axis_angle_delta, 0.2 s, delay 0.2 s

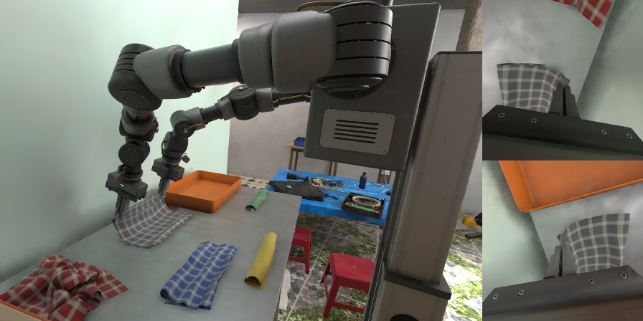R 700 -61 93, 26 4 -96, -95 -14 -26, 2. L 667 159 92, 27 3 -96, 95 14 27, 2. Base. Camera 34 686 452, 40 -89 -21, -90 -43 8

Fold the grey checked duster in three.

right position: -2.0 -0.3 -0.1; rotation: -0.10 0.99 0.00 3.7; gripper: 0.0
left position: -1.9 -0.3 0.0; rotation: -0.17 0.99 0.01 3.6; gripper: 0.0
base: 0.0 0.0 0.0
